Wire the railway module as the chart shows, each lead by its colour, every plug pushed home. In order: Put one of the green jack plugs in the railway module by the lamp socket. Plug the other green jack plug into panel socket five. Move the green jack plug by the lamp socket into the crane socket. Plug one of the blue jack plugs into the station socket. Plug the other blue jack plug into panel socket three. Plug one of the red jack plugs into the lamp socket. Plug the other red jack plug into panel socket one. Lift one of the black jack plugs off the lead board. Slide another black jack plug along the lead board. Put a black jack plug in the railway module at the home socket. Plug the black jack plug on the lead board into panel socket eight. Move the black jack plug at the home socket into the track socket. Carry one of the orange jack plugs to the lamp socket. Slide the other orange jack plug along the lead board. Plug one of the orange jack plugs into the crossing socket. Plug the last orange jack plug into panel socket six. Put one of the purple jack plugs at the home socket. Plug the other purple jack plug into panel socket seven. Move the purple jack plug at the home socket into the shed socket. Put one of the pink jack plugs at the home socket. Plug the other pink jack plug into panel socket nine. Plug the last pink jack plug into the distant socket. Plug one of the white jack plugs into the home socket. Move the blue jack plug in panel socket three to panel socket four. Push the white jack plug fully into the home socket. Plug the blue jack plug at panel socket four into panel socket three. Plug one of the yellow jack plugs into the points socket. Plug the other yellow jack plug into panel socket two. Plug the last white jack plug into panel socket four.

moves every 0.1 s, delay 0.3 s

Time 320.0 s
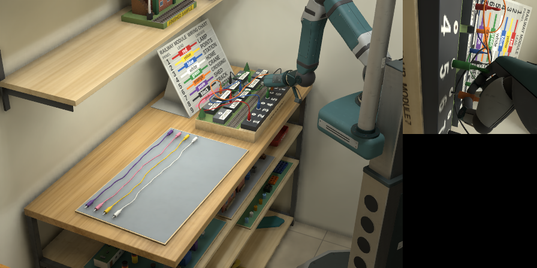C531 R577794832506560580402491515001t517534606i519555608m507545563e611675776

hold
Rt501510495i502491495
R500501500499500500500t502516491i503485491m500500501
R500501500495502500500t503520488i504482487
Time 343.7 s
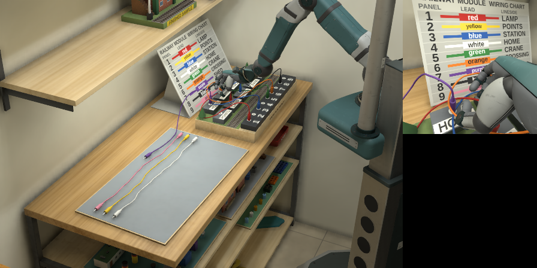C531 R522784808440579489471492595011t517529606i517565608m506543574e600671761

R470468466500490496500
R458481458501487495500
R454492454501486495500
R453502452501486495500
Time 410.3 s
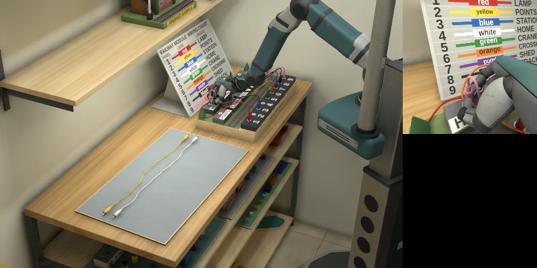C531 R512796805439578484470495595002t518534606i519556608m507545563e591682763

R505474508500502500500
R510464511499503499500
R515454514499504499500
R520448518498505499500
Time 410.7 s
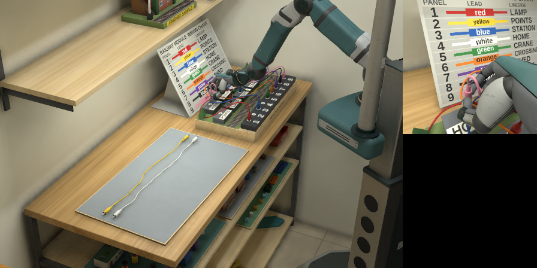C531 R514787807439578486472495596002t518534607i519556608m507545563e595676761

R523448520498506498500
R526452527498507498500
R530459534498509499500
R532470541499510499500
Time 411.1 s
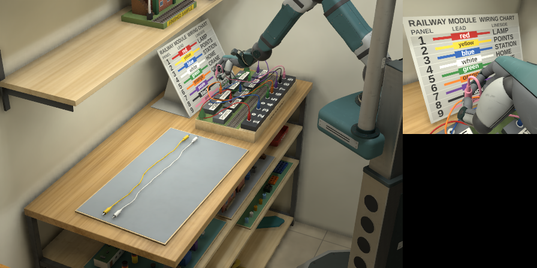C531 R521768814439578488478498598002t518534606i519556608m507545563e607663757

R533478547499510499500
R534486551500511499500
R534490552500511500500
R535496553500511500500
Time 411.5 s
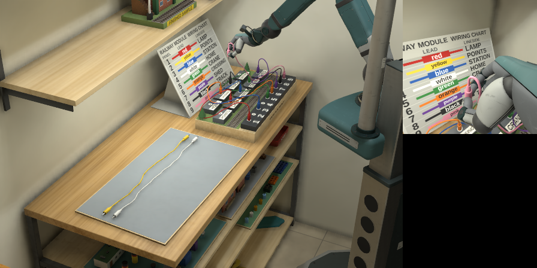C531 R534755830439579494491500600002t518534606i519556608m507545562e617657757

R534500554501510500500
R531512552501509500500
R526524548501508500500
R517540539500506500500
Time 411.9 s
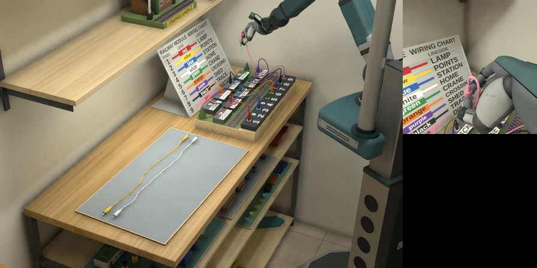C531 R549753854439579505508500600002t518534606i519556608m507545562e621659764

R509551529500504500500
R504551519
R502543511501501500500
R502535505
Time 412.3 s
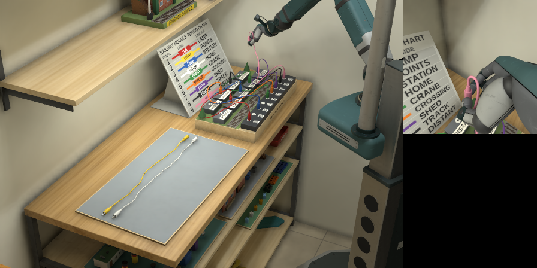C531 R554770869439579509515501599002t518534606i519556608m507545562e619670777

R501531502
R501529501
R501528500
R501518500
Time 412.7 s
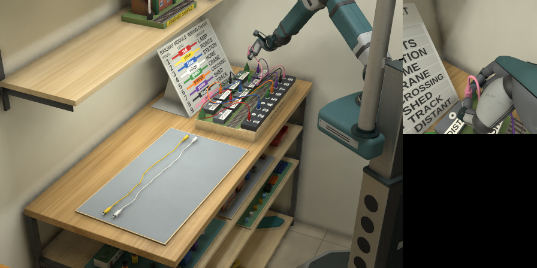C531 R555783871439579510516500599002t518534606i519556608m507545562e616680784

hold
hold
hold
R494503501501500501500
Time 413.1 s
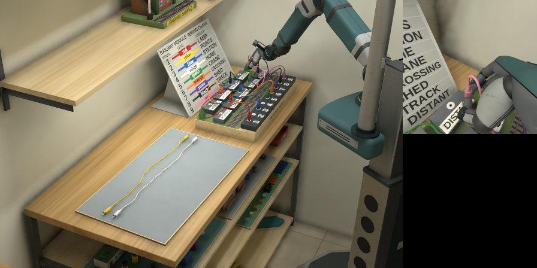C531 R555790871439579510516500599002t518534606i519556608m507545562e614685786

R487505502502499502500
R483507502503498502500
R484506502503499503500
R486507502503499503500
R489507502502499502500
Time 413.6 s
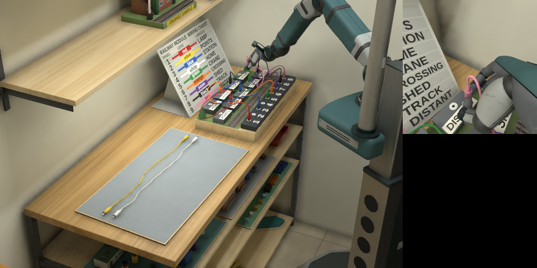C531 R552792871438578511515498599002t518534606i519556608m507545562e612688787

R494507501
R498505500
R500505500
R500505500
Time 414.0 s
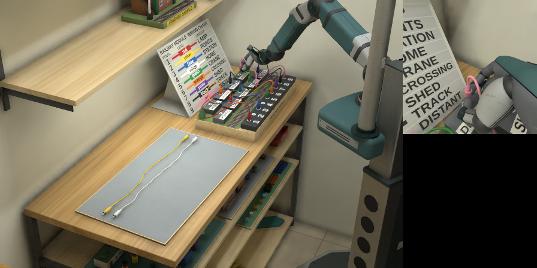C531 R546794872435575512513496599002t518534606i519556608m507545562e610692788

R500505500
R500503500
R500502500
hold
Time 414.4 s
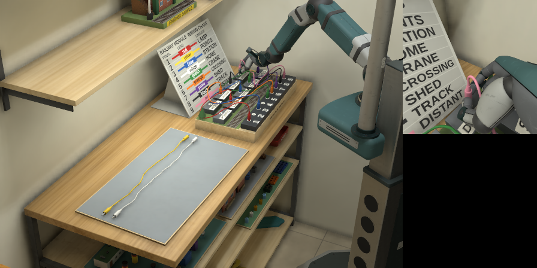C531 R546797872435575512513496599002t518534606i519556608m507545562e609694789

hold
hold
Rt501515492i502486492m500500501
Rt502520488i503482488
